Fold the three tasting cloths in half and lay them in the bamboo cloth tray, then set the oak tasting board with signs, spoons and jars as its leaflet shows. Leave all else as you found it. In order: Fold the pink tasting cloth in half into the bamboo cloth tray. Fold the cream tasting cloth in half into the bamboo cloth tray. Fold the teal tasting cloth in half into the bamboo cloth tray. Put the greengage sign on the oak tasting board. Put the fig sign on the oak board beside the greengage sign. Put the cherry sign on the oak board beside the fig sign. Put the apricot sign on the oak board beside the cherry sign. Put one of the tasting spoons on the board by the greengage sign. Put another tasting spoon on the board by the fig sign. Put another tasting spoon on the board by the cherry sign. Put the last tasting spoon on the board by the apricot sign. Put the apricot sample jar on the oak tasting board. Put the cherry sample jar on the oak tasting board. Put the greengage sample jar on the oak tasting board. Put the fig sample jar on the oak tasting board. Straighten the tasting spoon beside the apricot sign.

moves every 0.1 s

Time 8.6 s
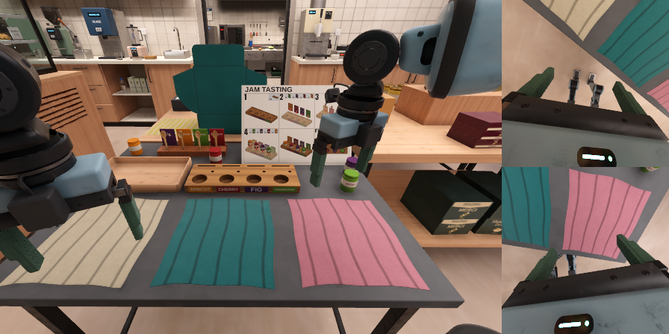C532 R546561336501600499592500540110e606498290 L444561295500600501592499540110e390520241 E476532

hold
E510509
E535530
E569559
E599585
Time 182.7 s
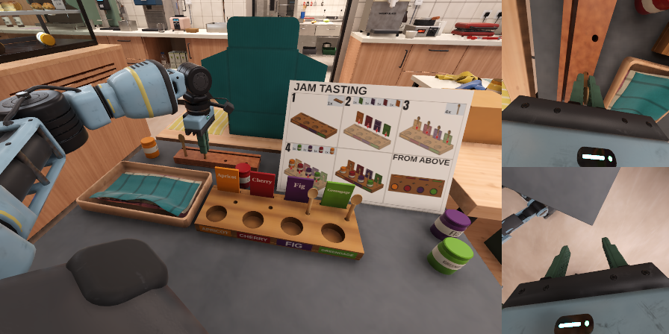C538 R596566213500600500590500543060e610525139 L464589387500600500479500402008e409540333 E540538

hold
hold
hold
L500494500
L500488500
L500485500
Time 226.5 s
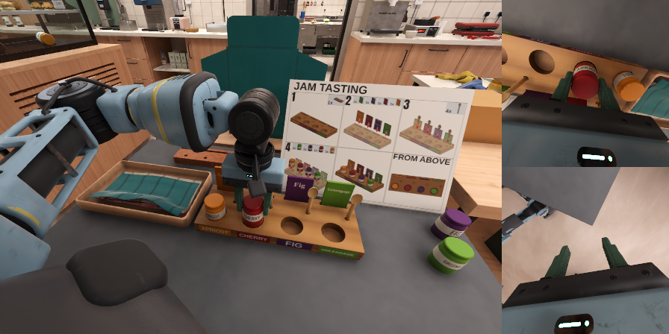C538 R596565213500600500590500543060e610525139 L501587324500600500402500520046e425537337 E540538

L500506500
L500505500
L500505500
L500505500
L500503500
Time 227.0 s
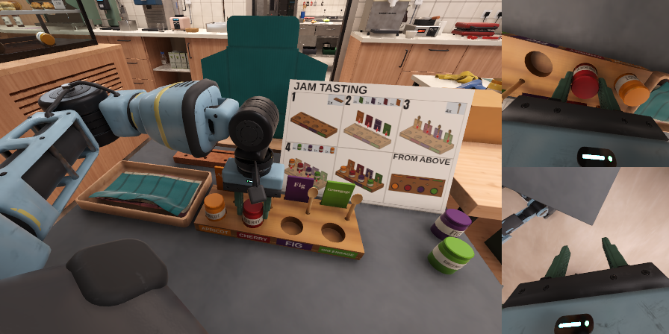C538 R596565213500600500590500543060e610525139 L501590324500600499402500520046e425538337 E540538

hold
hold
L500500500500500500514
hold
hold
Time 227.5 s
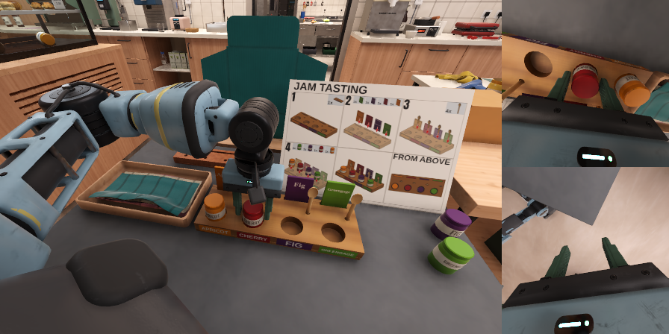C538 R596565213500600500590500543060e610525139 L501590324500600500402500520060e425538337 E540538

L500498500
L500487500
L500475500
L500469499
Re500500499 L500469500e502484499
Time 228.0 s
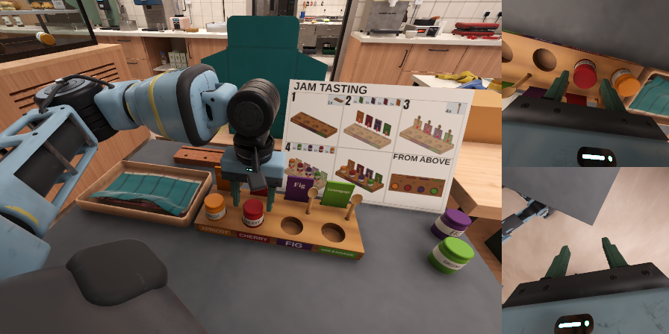C538 R596565213500600500590500543060e610525139 L501582324500600500402500520060e425535337 E540538

L500469500
L500472500
L500483500
L500494500
hold
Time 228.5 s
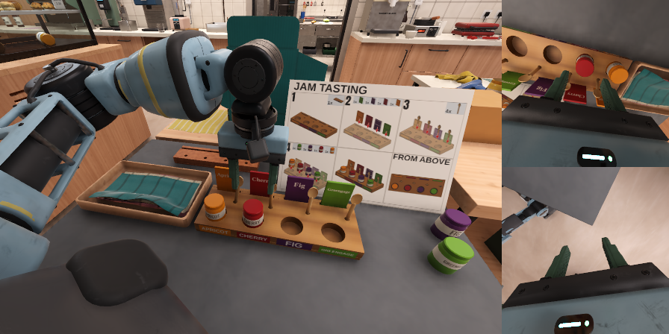C538 R596565213500600500590500543060e610525139 L501570324500600500402500520060e426530337 E540538

hold
hold
hold
hold
hold
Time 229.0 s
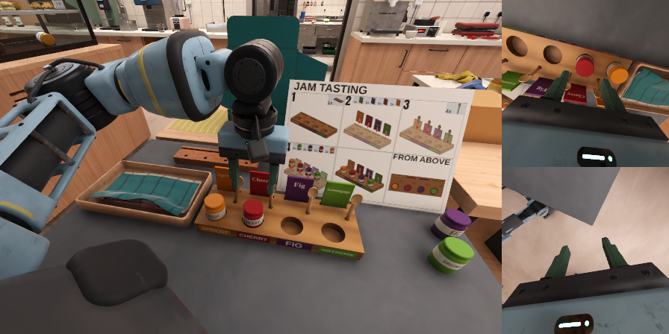C538 R596565213500600500590500543060e610525139 L501570324500600500402500520060e426530337 E540538

B501498498
B503492491
L501500500 B506484482
B509477473
B511471467
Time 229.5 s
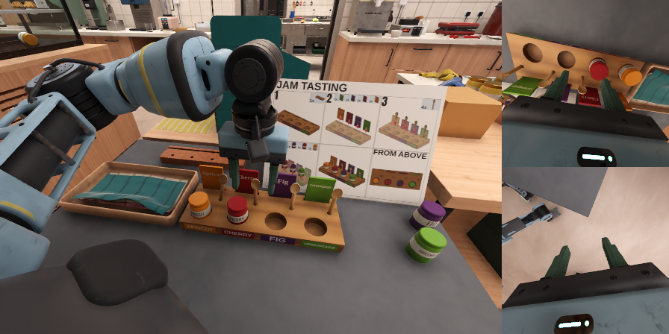C538 R596565213500600500590500543060e610525139 L501570324500600500402500520060e427530337 E540538

B511469464
B511469464
B510472467
B509477473
B506484481
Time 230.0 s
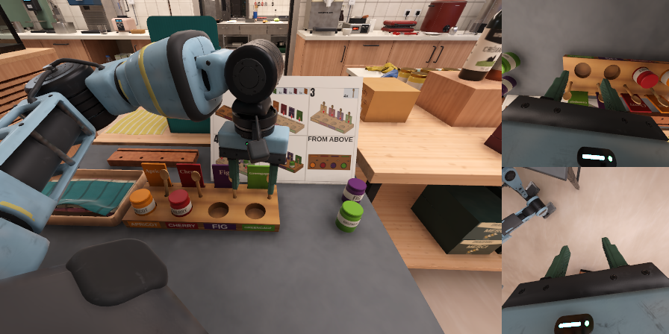C538 R596566213500600500590500543060e610526139 L501570324500600500402500520060e426530337 E540538

B503492491
hold
hold
hold
hold
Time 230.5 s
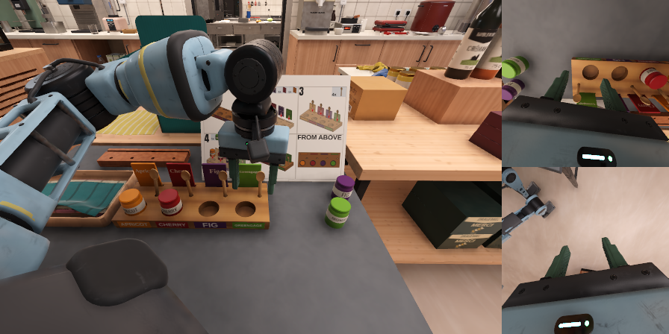C538 R596565213500600500590500543060e610525139 L501570324500600500402500520060e427530337 E540538

hold
hold
L518501503500498500500
L536502505500496500500
L545503505500495500500
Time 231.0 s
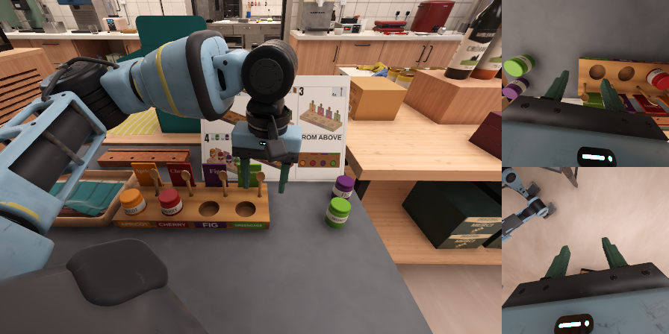C538 R596565213500600500590500543060e610525139 L509571325500600499401500517060e434529338 E540538

L544503506501494500500
L541503505501494500500
L538503505501495500500e536495496
L534505504500496500500
L531506503500497499503
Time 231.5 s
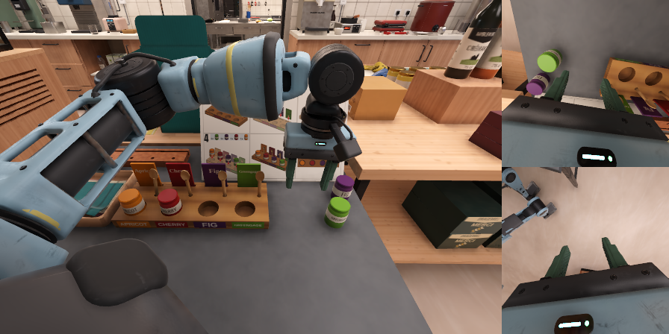C538 R596565213500600500590500543060e610525139 L530572328499600500400499507060e455528336 E540538

L528508502500498499500
L526508501501498499500
L525509501501498500500
L524509501500498500500
L524509502500497500500
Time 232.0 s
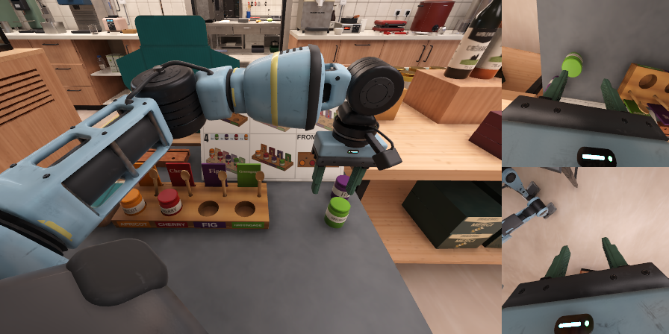C538 R596565213500600500590500543060e610525139 L544577328500600500400500503063e468530333 E540538

L523508502
L515505501
hold
L500500500
hold
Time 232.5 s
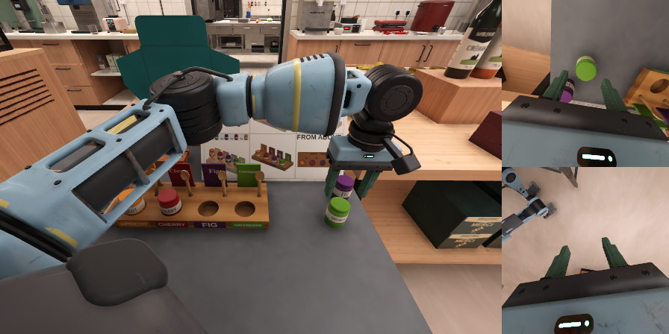C538 R596565213500600500590500543060e610525139 L551579329500600500400500502063e475532331 E540538

hold
L499509499
L498519499e497506502
L498523499
L499521500
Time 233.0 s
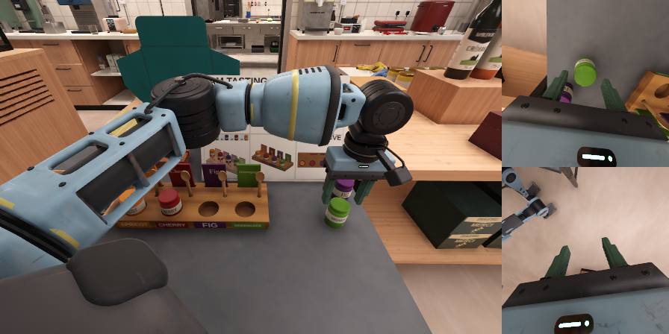C538 R596566213500600500590500543060e610526139 L551586328500600500400500501063e474534331 E540538

L500522500
L500520500
L500512499
hold
L500500500
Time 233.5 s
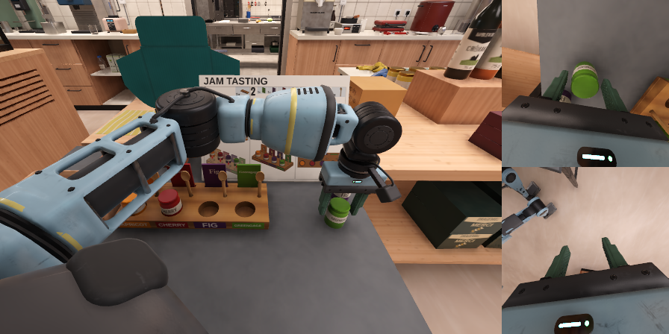C538 R596566213500600500590500543060e610526139 L550594328500600500400500501063e474539332 E540538

L500500500500500500487
hold
hold
hold
L500500500500500500493
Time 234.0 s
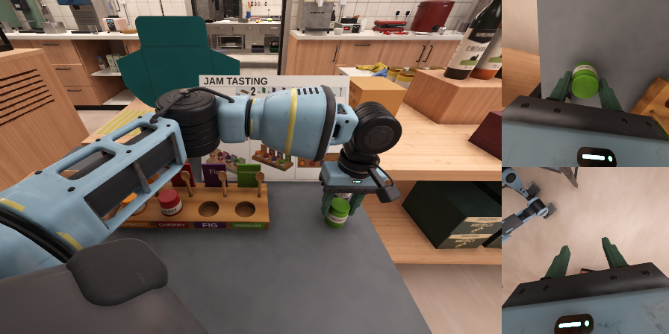C538 R596566213500600500590500543060e610526139 L550594328500600500400500501050e474539332 E540538

hold
L500501500500500500490
L500501500500500500490
L500501500500500500490
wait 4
L500491500
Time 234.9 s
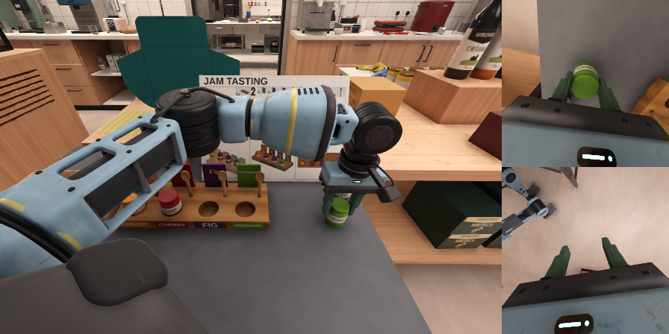C538 R596566213500600500590500543060e610526139 L550594328500600500400500501046e474539332 E540538

L499481500
L491472501
L480471501e480484506
L472477502e472484508
L467486501e468493509
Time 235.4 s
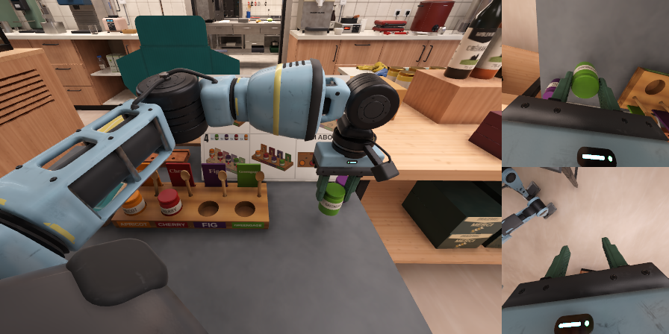C538 R596565213500600500590500543060e610525139 L543581329500600500400500501046e466532334 E540538

L464493502e465498509
L461497502e463500508
L460498502e462499506
L460499502
L460499503
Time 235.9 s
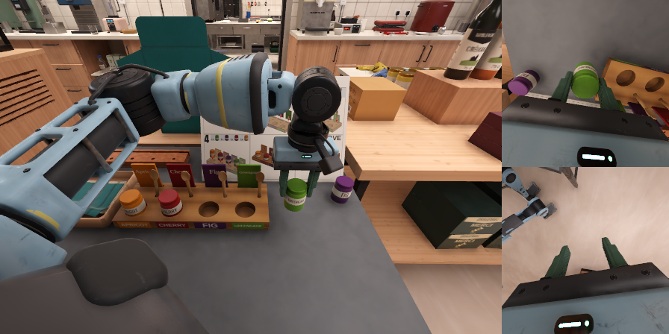C538 R596566213500600500590500543060e610526139 L522580330500600501400500501046e446532338 E540538

L460500503
L461500502
L463502502
L469504502
L475506502
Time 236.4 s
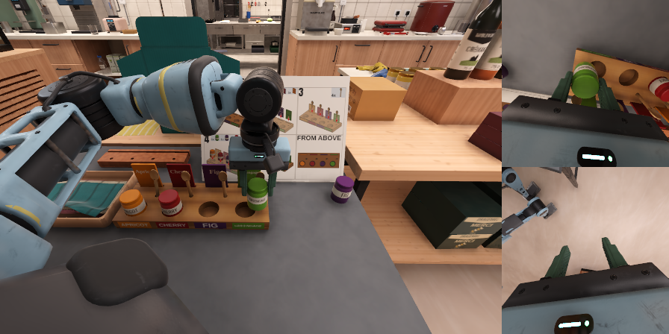C538 R596566213500600500590500543060e610526139 L502581331500600500400500501046e426535337 E540538

L483509502
L490511502
L496507501
L499502500
hold
hold
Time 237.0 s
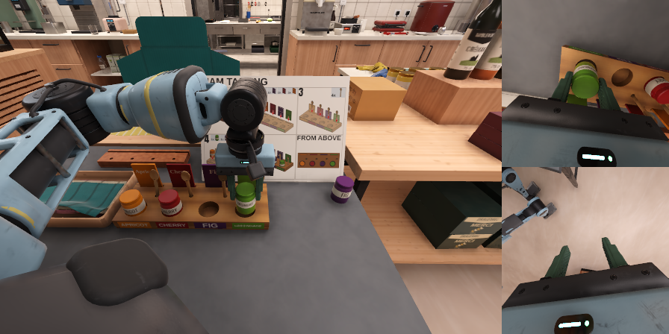C538 R596566213500600500590500543060e610526139 L497585332500600500400500501046e421537336 E540538

hold
L500500500
L499501499
L499503499
L499504500
L500504500
L500503500
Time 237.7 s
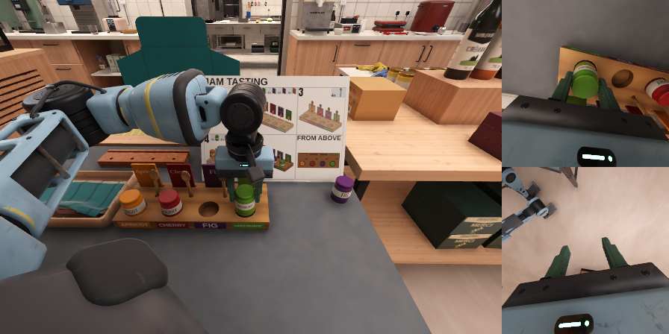C538 R596566213500600500590500543060e610526139 L497587332500600500400500501046e420538336 E540538

L500502500
hold
hold
hold
L500502500e500498500
L500505500e500499500
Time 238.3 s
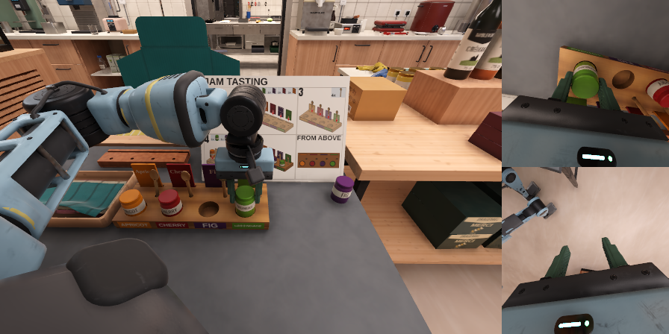C538 R596566213500600500590500543060e610526139 L497587332500600500400500501046e420537336 E540538

L500505499e500501500
L500505500e499501500
L500506500
L500506500
L500503500
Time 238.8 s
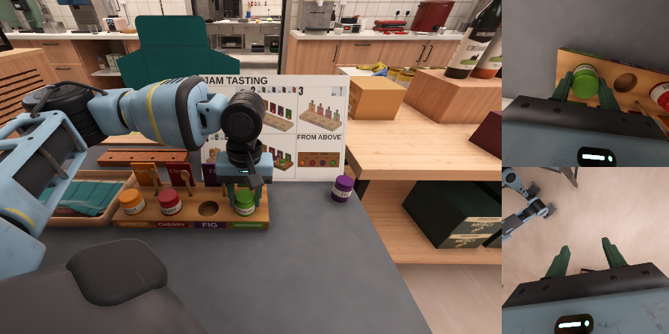C538 R596565213500600500590500543060e610525139 L496590332500600500400500501046e420538336 E540538

hold
hold
hold
hold
L500500500500500500514
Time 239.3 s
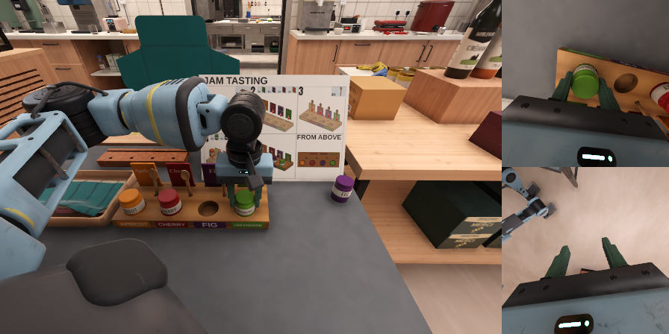C538 R596565213500600500590500543060e610525139 L496590332500600500400500501046e420538336 E540538

hold
hold
hold
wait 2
L500493500
L500480500
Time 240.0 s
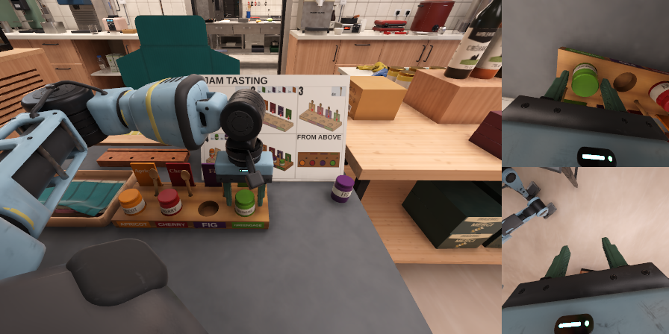C538 R596565213500600500590500543060e610525139 L496588332500600500400500501060e420538336 E540538

L501471500
L500469500
L500469500
L500469500e503487499
L500477500e501489499
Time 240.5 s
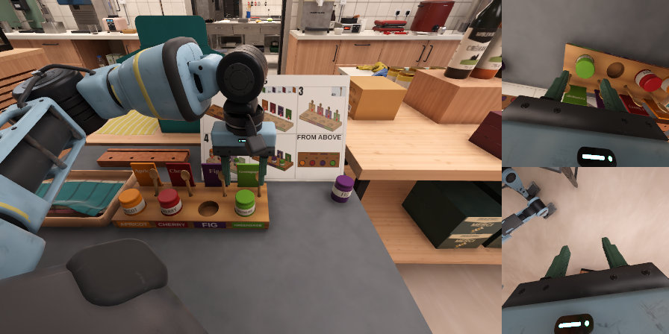C538 R596565213500600500590500543060e610525139 L497572332500600500400500501060e421532336 E540538

L500489500e499493499
Le500499500
hold
hold
hold
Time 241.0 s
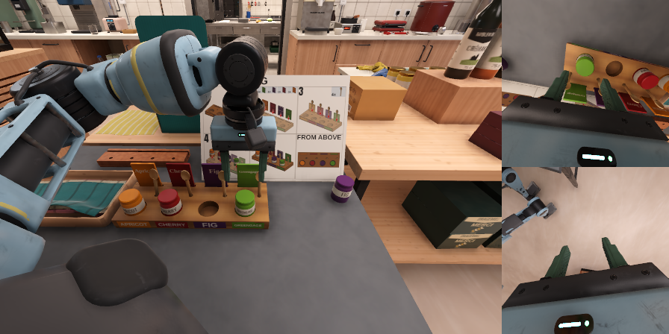C538 R596565213500600500590500543060e610525139 L496570332500600500400500501060e421530336 E540538

L516500502
L532500504500500500503
L539500505
L538500505
L537500505e535495501
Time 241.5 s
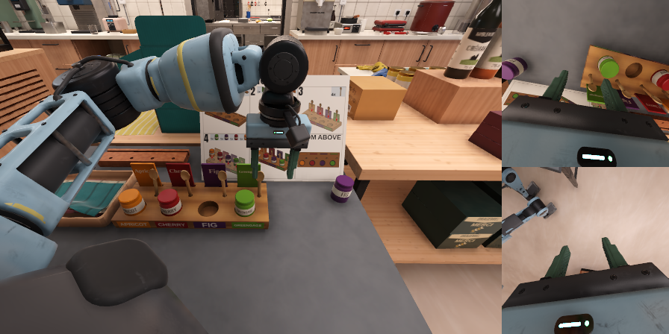C538 R596565213500600500590500543060e610525139 L513570334499600500400499501063e436529338 E540538

L537500505e536494499
L537501506e534497498
L536502506e533500497
L534503508e532499495
L531506509
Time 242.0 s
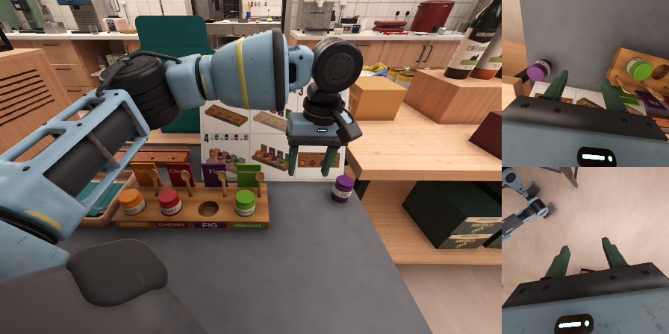C538 R596565213500600500590500543060e610524139 L532571337499600500400499501063e455527336 E540538

L530507510
L530507511
L528510512
L528509512
L529508511
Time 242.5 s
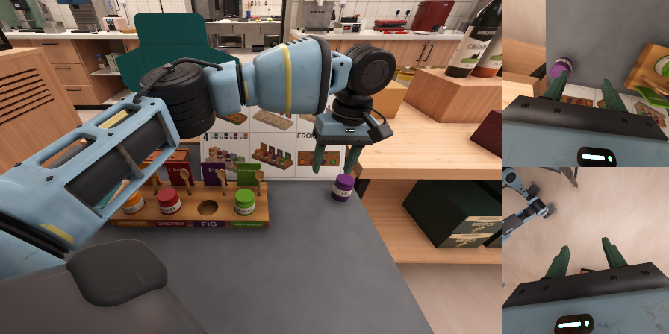C538 R596564213500600500590500543060e610525139 L548574343499600500400499501063e471529331 E540538

L529509511
L529509511e534502482
L527508511
L517504507
hold
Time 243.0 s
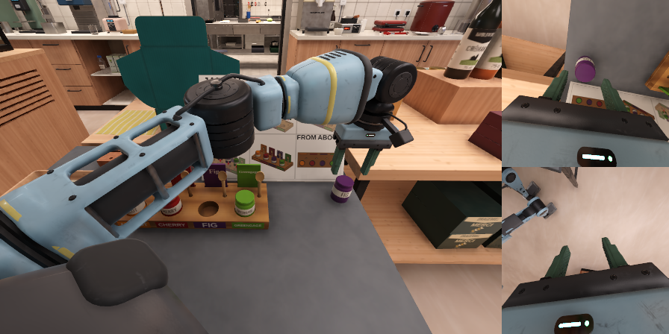C538 R596566213500600500590500543060e610525139 L561580348499600500400499501063e489532323 E540538

hold
hold
hold
hold
L499510500
L499519499
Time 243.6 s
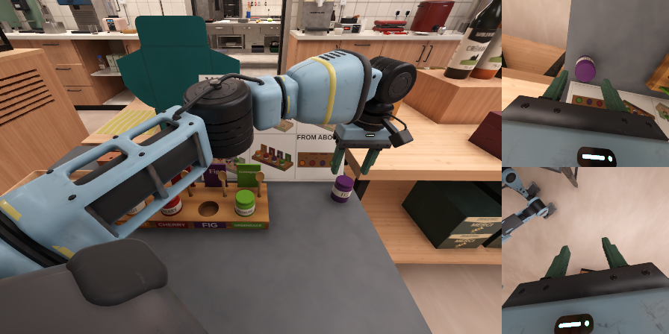C538 R596566213500600500590500543060e610526139 L561581348500600500400500501063e488533323 E540538

L499523500
L500521500
L500522500
L500520500
L500512500
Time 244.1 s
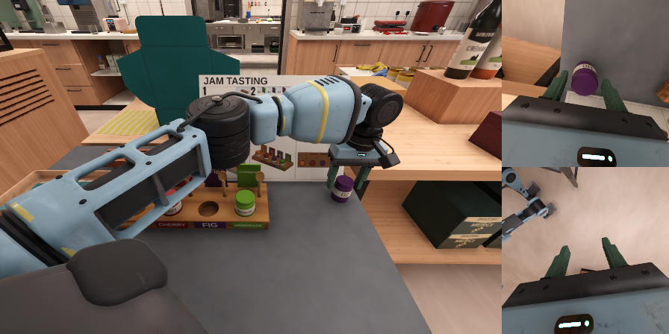C538 R596566213500600500590500543060e610526139 L560593348500600500400500501063e487540324 E540538

L500504500
hold
L500500500500500500487
hold
hold
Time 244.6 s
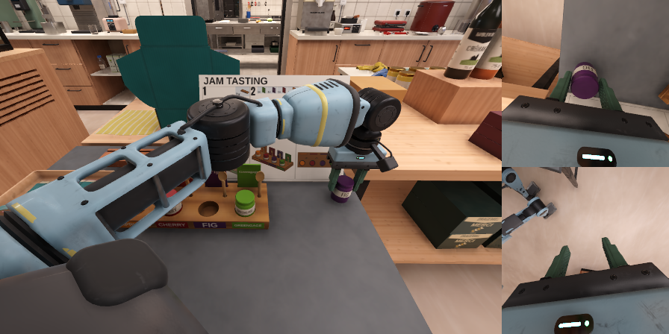C538 R596566213500600500590500543060e610525139 L560594348500600500400500501050e487540324 E540538

hold
L500500499500500500493
hold
hold
L500500500500500500490
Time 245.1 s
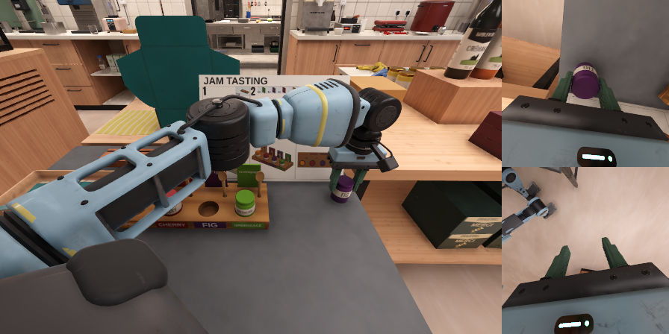C538 R596566213500600500590500543060e610525139 L560594348500600500400500501046e487540324 E540538

L500500500500500500490
L500500500500500500490
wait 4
L500490500
L498480499
L491469495e487480506
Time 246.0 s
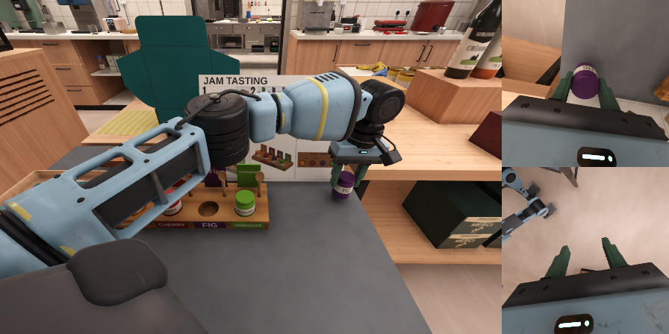C538 R596566213500600500590500543060e610525139 L560588347500600500400500501046e487538325 E540538

L482464490
L473468486
L469477483
L465485482
L463488481e461493514
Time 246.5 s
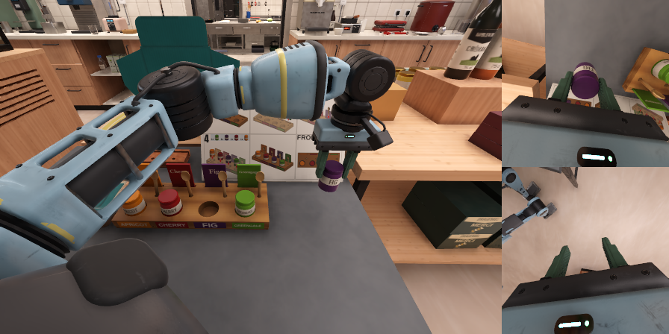C538 R596566213500600500590500543060e610526139 L544575339500600501400500501046e470531332 E540538

L462490480e461495511
L462490480e464494508
L462492482
L461493485
L460494490
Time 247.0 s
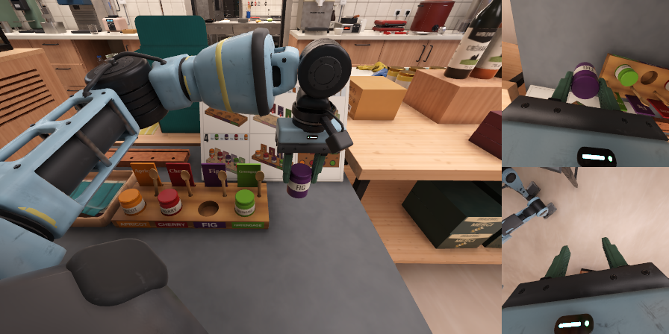C538 R596565213500600500590500543060e610525139 L523570330500600501400500501046e449528337 E540538

L459497494
L458499498
L458499500e459503498
L458499501e457503496
L457499500e459502493
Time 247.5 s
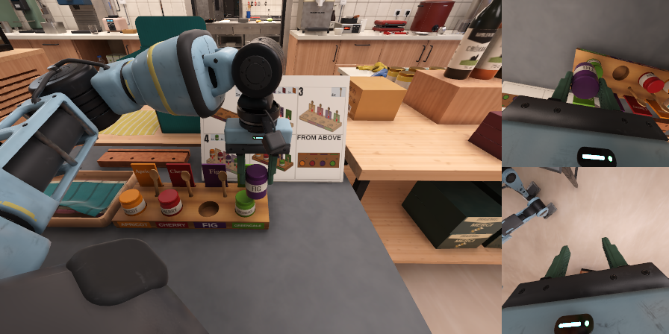C538 R596566213500600500590500543060e610526139 L500570329500600501400500501046e427530337 E540538

L457500500
L458500501
L461500502
L464503503
L471508504
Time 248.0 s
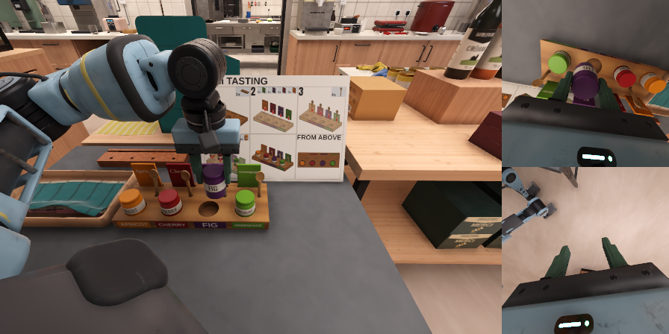C538 R596566213500600500590500543060e610526139 L479571330500600500400500501046e406534331 E540538

L479513505
L488518504
L494521503
L498522502
L499522500
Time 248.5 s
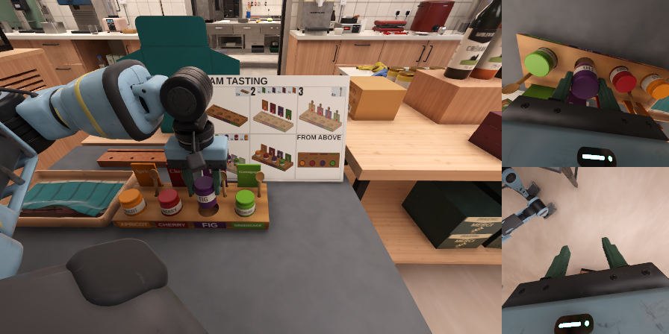C538 R596566213500600500590500543060e610526139 L474582332500600500400500501046e399538328 E540538

L500514499
hold
hold
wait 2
L500501501
L501502501
